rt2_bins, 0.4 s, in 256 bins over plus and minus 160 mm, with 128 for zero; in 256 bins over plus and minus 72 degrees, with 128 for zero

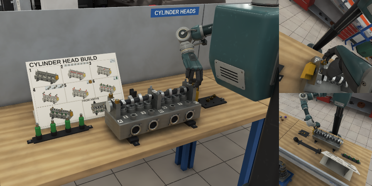R 449 -145 176, 1 2 -100, -99 15 -1, 30, tips 15 25 124, 23 69 126, 6 69 125, -10 41 64, -21 39 59. Base. Camera -423 636 640, 79 -45 -42, -48 -87 3

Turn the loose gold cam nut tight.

0 126 128 127 127 128 211 176 128 128 128 128 128 128 128 128 128 128 127 129 128 128 128 128 128 128
